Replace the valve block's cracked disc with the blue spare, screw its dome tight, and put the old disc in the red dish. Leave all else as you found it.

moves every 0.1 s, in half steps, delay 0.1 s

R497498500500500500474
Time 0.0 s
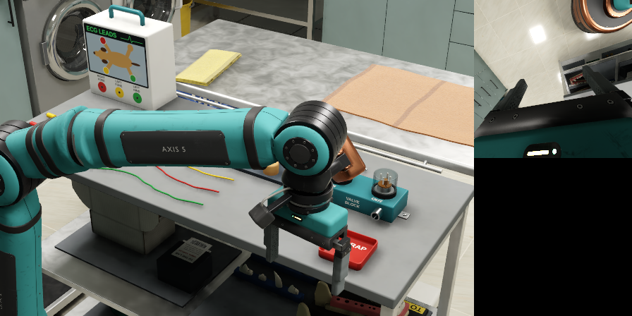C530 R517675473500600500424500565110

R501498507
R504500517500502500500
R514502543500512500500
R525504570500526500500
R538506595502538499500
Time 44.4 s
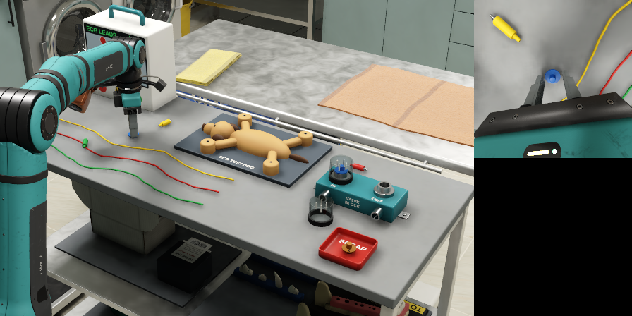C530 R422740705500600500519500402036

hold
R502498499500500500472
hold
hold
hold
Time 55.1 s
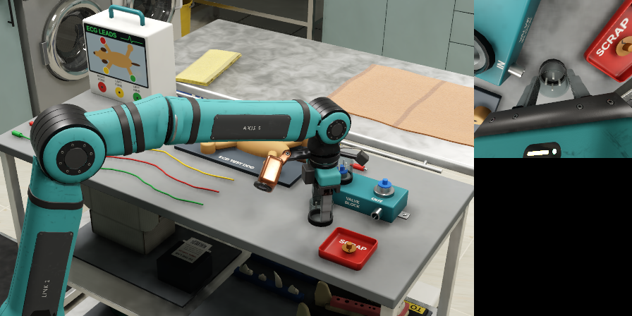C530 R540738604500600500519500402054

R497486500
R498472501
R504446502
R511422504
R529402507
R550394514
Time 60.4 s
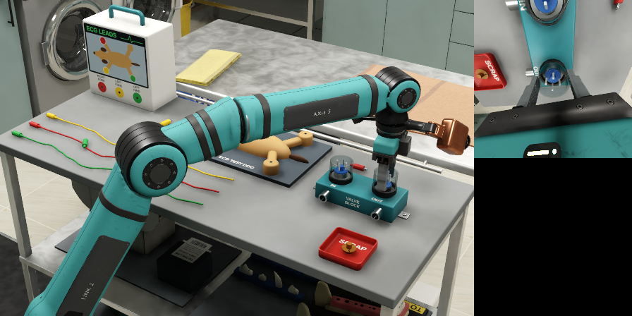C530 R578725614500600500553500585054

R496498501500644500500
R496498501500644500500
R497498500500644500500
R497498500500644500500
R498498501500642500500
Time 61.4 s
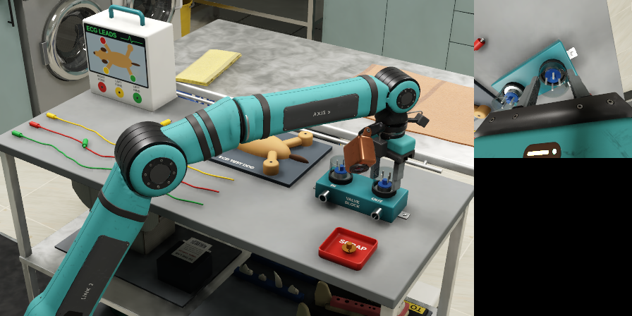C530 R578725614500600500559500419054

hold
hold
hold
R497496500500500500500
hold
hold
hold
R497496500500500500500
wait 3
R497498500500494500510
R498498501500482500509
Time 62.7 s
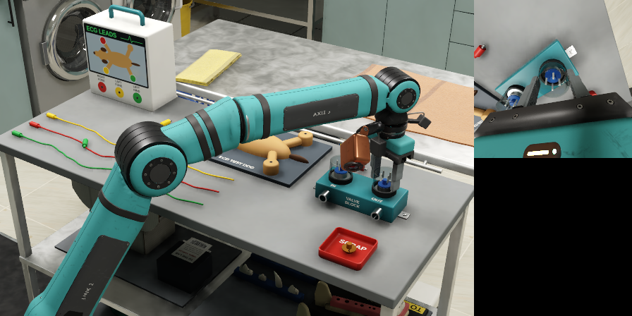C530 R578725614500600500555500416054

R498498501500444500500
R498498501500404500500
R497496500502374499500
R497496500502360499500
R497496500500358497500
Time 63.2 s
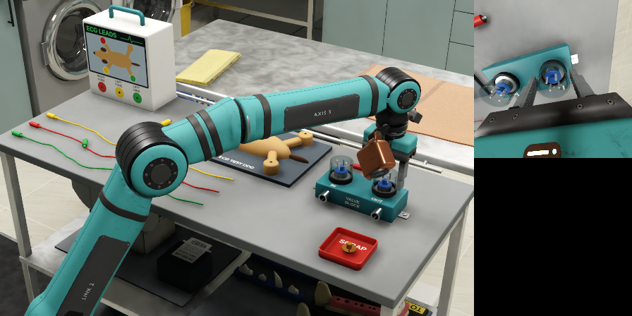C530 R578725615500600500586500449063

R497496500499356498500
R497498500499358498500
R497496500499358498500
R497498500500358497500
R497496500502356499500
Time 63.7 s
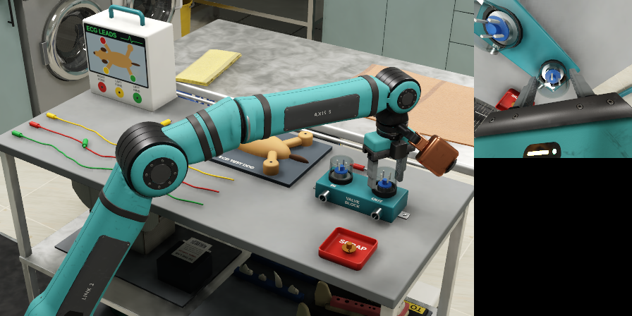C530 R578725614500600500587500549063

R497496500500356500500
R497496500500358500500
R497496500500358500500
R496496498502358499500
R497496500502358499500
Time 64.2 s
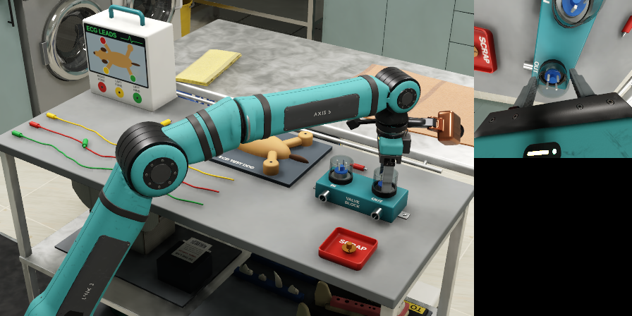C530 R578725615500600499502501600063

R497498500502358499500
R497498500500358500500
R497498500500356500500
R497496500500356500500
R497496500500356500500
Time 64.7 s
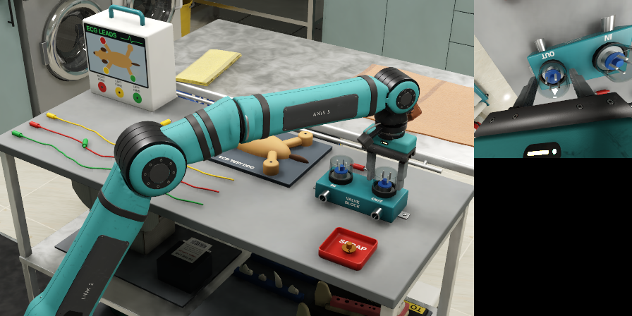C530 R578725614500600500414501552063

R497496500500358500500
R497496500498358501500
R497496500498358501500
R497496500498358501500
R497496500500358500500
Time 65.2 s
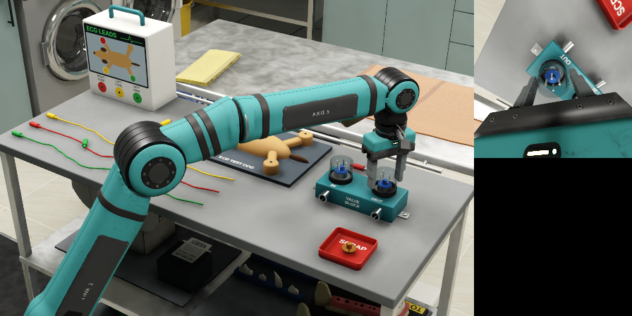C530 R578725614501600500412501452063

R497496500500358500500
R497496500500358500500
R498498501498364501500
R498498501497404500500
R497498500497448500500
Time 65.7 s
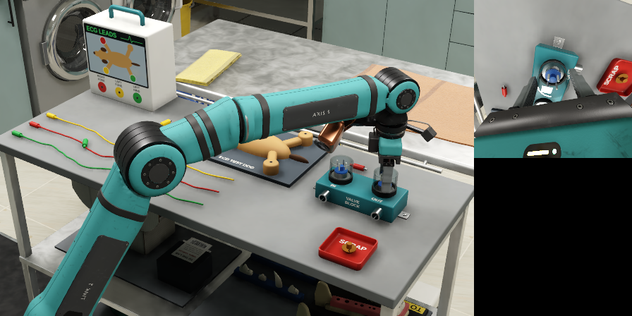C530 R578725614500600501497501400063

hold
hold
hold
hold
R497496500500506500481
R497496500500516500500
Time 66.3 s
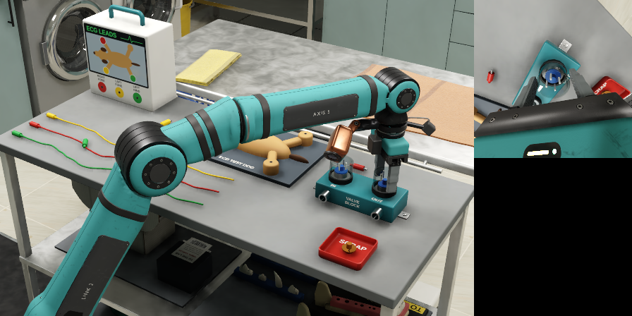C530 R578725614500600500520500402063

R497496500500554500500
R497498500502596499500
R497498500502628499500
R497498500502640499500
R497498500502642499500
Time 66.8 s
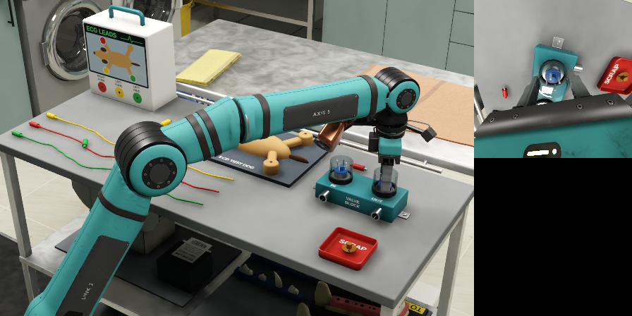C530 R578725614500600500475500403054

R497498500502642499500
R497498500502642499500
R497498500502642499500
R497498500502644499500
R497498500502644499500
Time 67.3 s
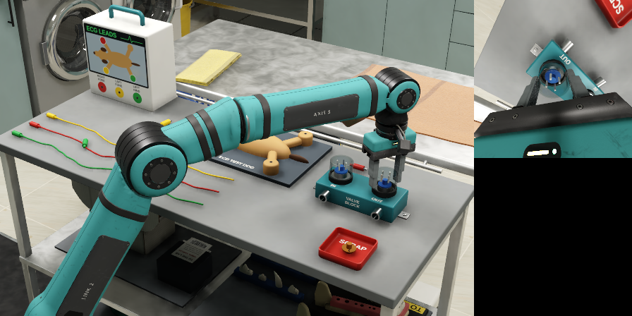C530 R578725614500600500404500473054

R497498500502644499500
R497498500502642499500
R497498500502642499500
R497498500499642498500
R497498500499642498500
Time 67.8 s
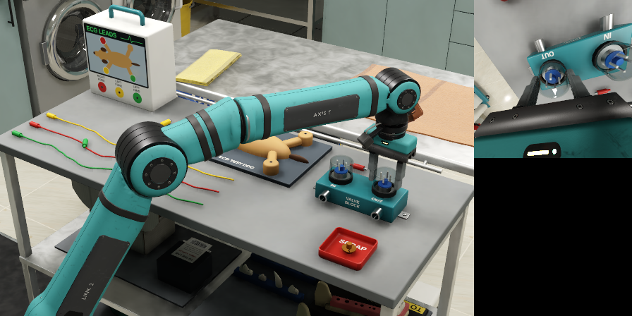C530 R578725614500600500428500570054

R497498500499642498500
R497498500499644498500
R497498500499644498500
R497498500500644500500
R497498500500642500500
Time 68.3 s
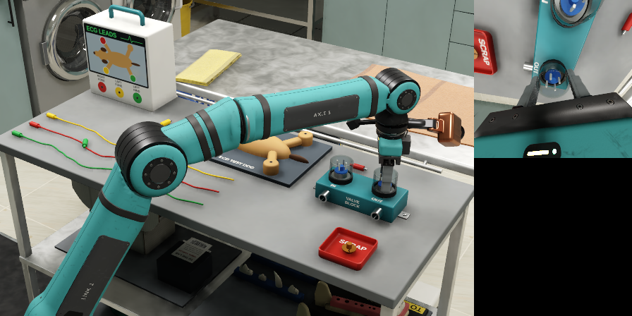C530 R578726614500600500525500597054

R497498500500642500500
R497498500500642500500
R497498500500644500500
R497498500500644500500
R497498500500642500500
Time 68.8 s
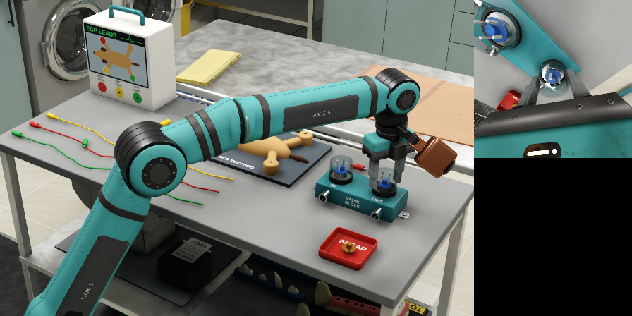C530 R578726614500600500596500527054

R497498500500642500500
R497498500500642500500
R497498500500636500500
R498498501500596500500
R498498501500552500500
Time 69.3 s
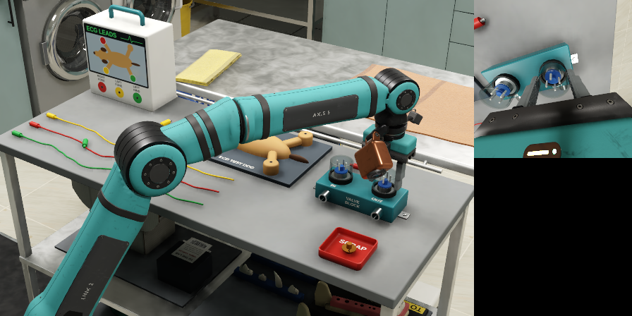C530 R578726614500600500572500431054

hold
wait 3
R497496500500500500500
hold
hold
hold
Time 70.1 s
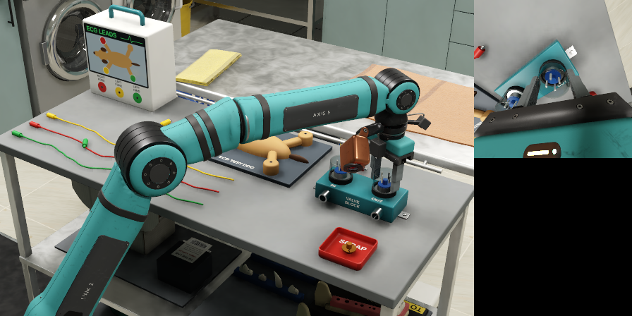C530 R578726614500600500554500416054

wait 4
R497496500500494500510
R498498501500484500509
R498498501500444500500
R497498500500404500500
R497496500500372500500
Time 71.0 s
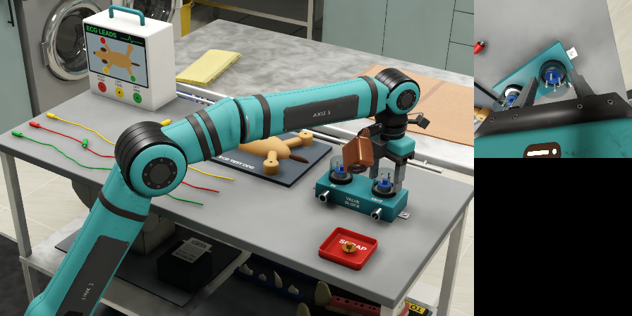C530 R578726615500600500563500422063

R497496500500360500500
R497496500499358498500
R497498500499358498500
R496496498499358498500
R497496500500356500500
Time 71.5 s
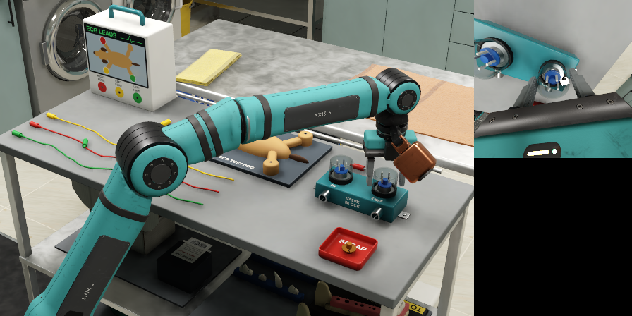C530 R578726615500600500600500509063

R497496500502356499500
R497498500502358499500
R497498500502358499500
R497496500500358500500
R497496500500356500500
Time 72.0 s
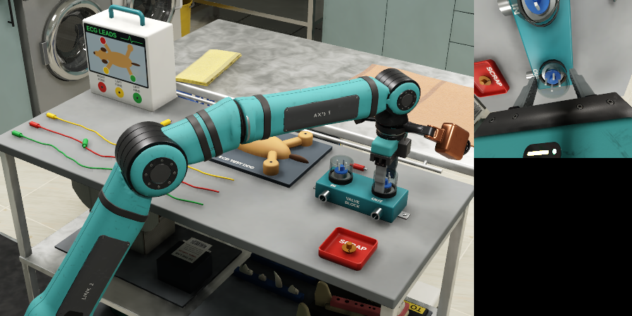C530 R578726614500600500542500591063

R497496500500356500500
R497496500502358499500
R497496500502358499500
R497496500502358499500
R497496500500358500500
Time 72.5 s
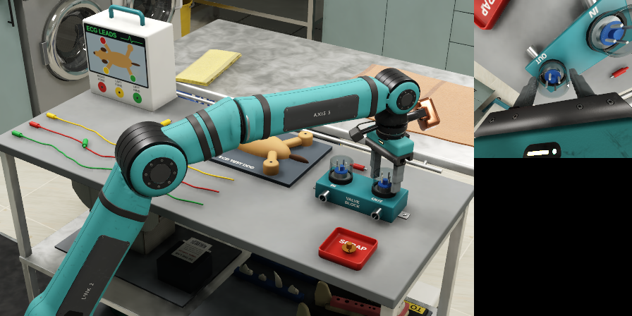C530 R578726615500600500443500582063

R497496500500358500500
R497498500500358500500
R497498500500356500500
R497496500498356501500
R497496500498356501500
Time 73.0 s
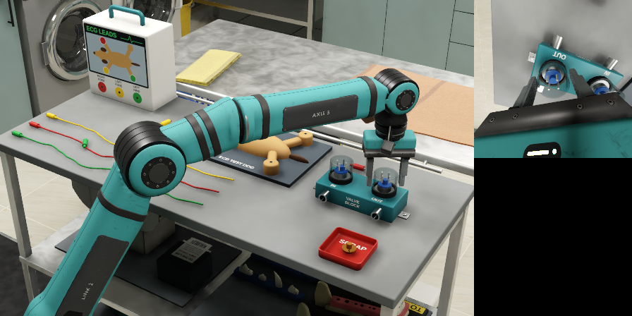C530 R578726614501600500400501492063

R497496500498358501500
R497498500500358500500
R497496500500358500500
R497496500498358501500
R497496500497364500500
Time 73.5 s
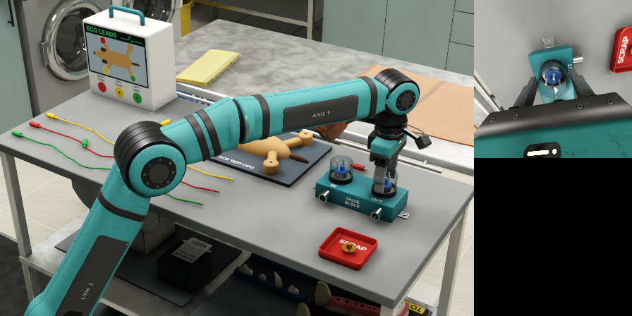C530 R578726614501600501457501410063

R497498500497404500500
R497498500500448500500
hold
hold
R497496500
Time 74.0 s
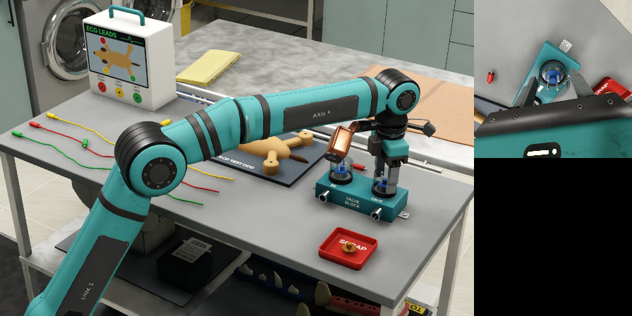C530 R578726614500600500520500402063

hold
R497496500499504498481
R497496500499508498500
R497496500500534500500
R497496500500576500500
R497496500500614500500
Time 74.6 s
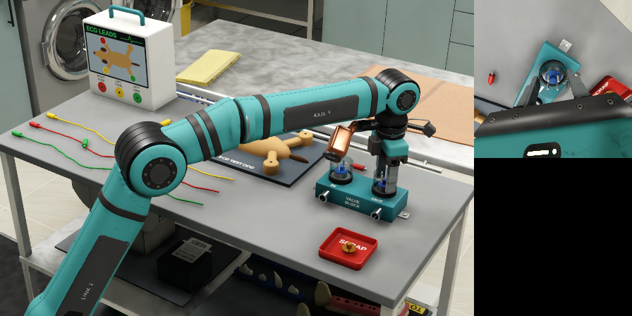C530 R578726614500600500514500401054

R497496500500634500500
R497496500500640500500
R497496500500642500500
R497496500500642500500
R497496500500642500500
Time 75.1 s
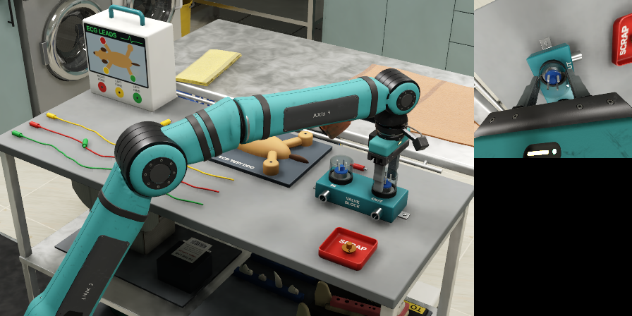C530 R578726614500600500430500429054

R497496500500642500500
R497496500500644500500
R497496500500644500500
R497496500502644499500
R498496501502642499500
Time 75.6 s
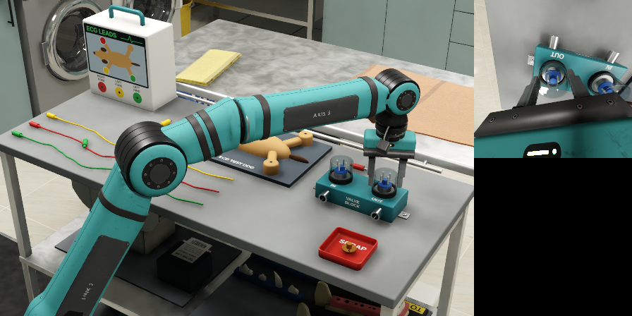C530 R578726614500600500403500525054

R498496501502642499500
R498496501502642499500
R498496501502644499500
R498496501502644499500
R498496501502642499500
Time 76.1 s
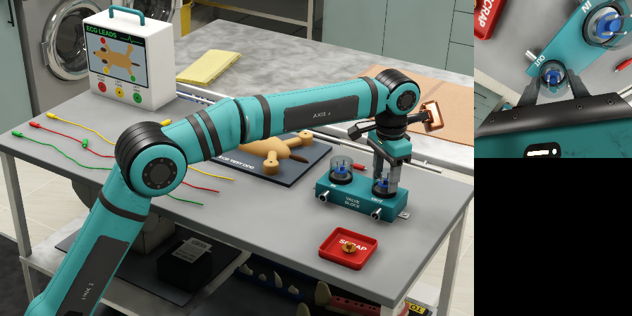C530 R578726614500600500473500596054

R498496501502642499500
R498496501500642500500
R497496500500644500500
R497496500500644500500
R497496500500644500500
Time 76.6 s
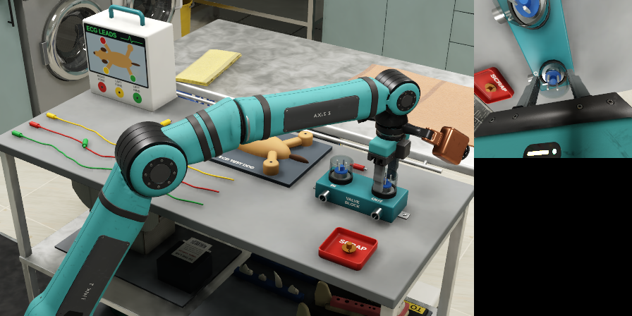C530 R578726614500600500570500572054

R497496500500642500500
R497496500500642500500
R497496500500642500500
R497496500500642500500
R497496500500644500500
